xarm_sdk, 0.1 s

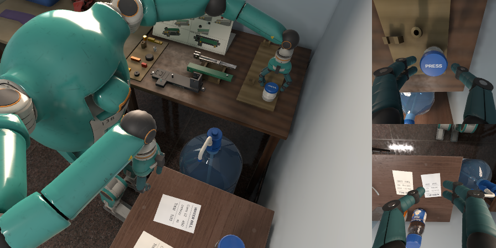R 385 -153 272, 0 0 -100, -16 99 0, 35, tips 0 -27 145, 12 25 147, -12 25 147. L 551 521 86, 1 0 -100, 100 1 1, 69, tips 0 43 146, 12 -42 147, -12 -42 147. Base. Camera 620 -383 963, -28 51 -82, 88 48 0
right.set_servo_cartesian([385.3, -152.8, 272.2, 179.9, 0.2, -171.0])
right.set_gripper_position(235)
right.move_thumb(0.0, -26.8, 144.9)
right.move_index(11.5, 25.4, 146.7)
right.move_middle(-11.5, 25.1, 146.7)
left.set_servo_cartesian([551.4, 520.9, 86.4, 179.7, 0.1, 90.6])
left.set_gripper_position(462)
left.move_thumb(0.0, 43.5, 145.6)
left.move_index(11.5, -42.4, 146.8)
left.move_middle(-11.5, -42.1, 146.6)
base.move(0.0, 0.0, 0.0)

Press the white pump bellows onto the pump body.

right.set_servo_cartesian([385.4, -152.8, 272.2, 179.9, 0.2, -171.0])
right.set_gripper_position(236)
right.move_thumb(0.0, -26.9, 144.9)
right.move_index(11.5, 25.8, 146.6)
right.move_middle(-11.5, 25.6, 146.7)
left.set_servo_cartesian([551.4, 520.9, 76.4, 179.5, 0.1, 90.6])
left.set_gripper_position(472)
left.move_thumb(0.0, 44.5, 145.6)
left.move_index(11.5, -43.1, 146.3)
left.move_middle(-11.5, -42.6, 146.6)
base.move(-0.2, -0.2, 0.0)
